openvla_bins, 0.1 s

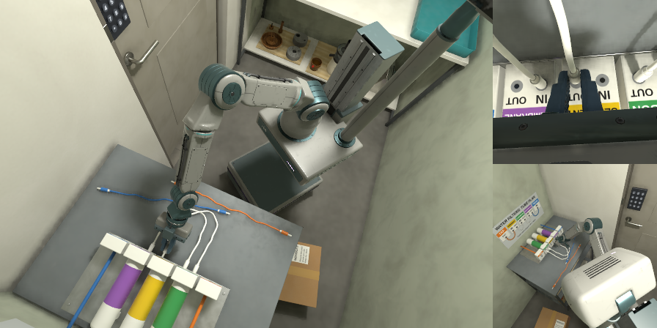R -274 289 890, -36 85 39, 91 42 -6, 13. Base. Camera 1004, 10 -36 -93

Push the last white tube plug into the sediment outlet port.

127 131 127 128 128 128 0 128 128 128
